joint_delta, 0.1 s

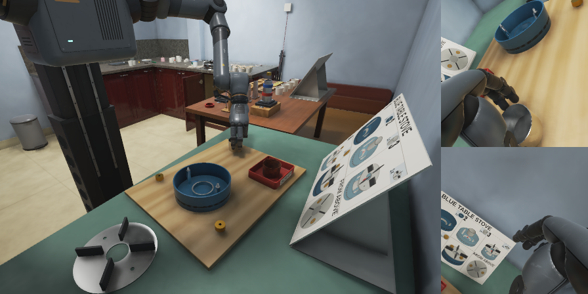R joints 110 35 -66 67 -103 90 -126, 598 69 558, 0 0 -100, 100 0 0, 96, tips 17 -13 122, 29 106 123, 6 107 125, -18 107 121. L joints 49 83 -96 116 68 -10 -4, 448 260 51, -1 1 -100, -58 82 1, 69, tips 16 -4 124, 27 -89 125, 6 -89 125, -13 -41 67. Torso joints 783. Camera 823 -386 424, -50 73 -47, 83 56 -1

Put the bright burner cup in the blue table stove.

L498499501498497501501501t500499500i500501500m500501500r500500500
